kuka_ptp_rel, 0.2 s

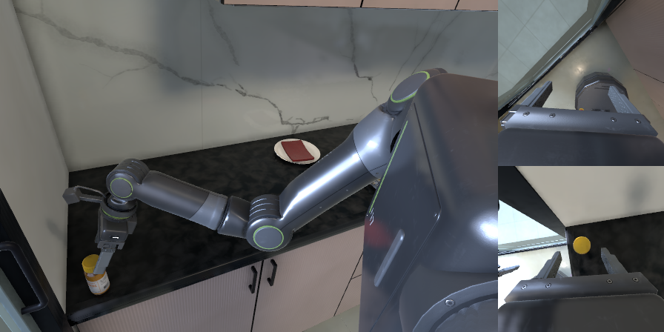R joints 39 -12 70 4 -85 -26, 646 -16 947, 32 27 -91, 66 -76 0, 77. L joints 5 1 85 1 -90 1, 425 235 754, 0 0 -100, 0 -100 0, 110. Torso joints 828. Camera 227 294 1512, 24 -78 -57, -94 -34 8

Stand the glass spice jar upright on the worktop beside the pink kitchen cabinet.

R: PTP_REL {A1 1.33, A2 0.14, A3 -6.72, A4 0.35, A5 5.54, A6 0.03}
